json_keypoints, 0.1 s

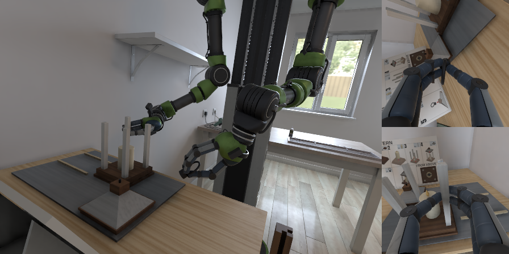R 426 -317 138, 98 -11 -18, -11 -99 1, 7, tips 0 -13 144, 12 12 146, -12 12 146. L 502 -23 110, 39 -70 -60, -39 46 -80, 5, tips 0 10 145, 12 -12 148, -12 -11 147. Base. Camera 907 157 314, -88 -42 -20, -45 89 11
{"right": {"points": [308.8, -303.9, 159.1, 427.7, -303.4, 137.8, 424.7, -330.5, 138.1], "thumb": [0.0, -12.6, 143.7], "index": [11.5, 11.6, 146.1], "middle": [-11.5, 11.9, 146.0]}, "left": {"points": [455.2, 61.2, 181.8, 497.1, -17.5, 100.6, 506.6, -28.9, 120.2], "thumb": [0.0, 10.4, 145.1], "index": [11.5, -12.0, 147.9], "middle": [-11.5, -10.6, 147.4]}, "base": [0.0, 0.0, 0.000]}

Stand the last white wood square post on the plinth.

{"right": {"points": [308.7, -303.9, 149.2, 427.1, -307.0, 127.7, 425.0, -326.9, 127.9], "thumb": [0.0, 12.4, 130.7], "index": [11.5, -13.2, 132.4], "middle": [-11.5, -13.2, 133.0]}, "left": {"points": [454.8, 61.7, 181.8, 497.6, -18.2, 102.5, 505.3, -27.4, 118.5], "thumb": [0.0, -19.5, 126.2], "index": [11.5, 15.0, 132.9], "middle": [-11.5, 15.4, 133.4]}, "base": [0.0, -0.1, 0.000]}
